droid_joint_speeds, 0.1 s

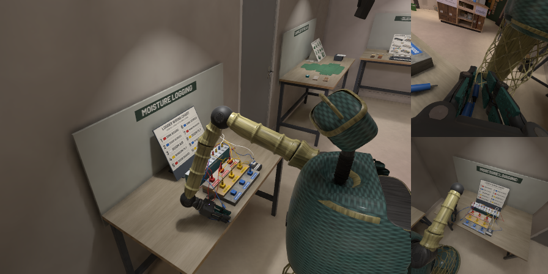R joints 111 11 21 100 -22 -81 19, 506 -167 41, -87 -17 -47, -20 98 1, 23. Torso joints 732. Base. Camera 228 808 1166, 31 -80 -52, -94 -33 -5

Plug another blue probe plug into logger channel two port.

[-0.04, 0.02, 0.02, -0.01, -0.03, 0.02, 0.02, 0.79, -0.003, 0.000, 0.000, 0.00]
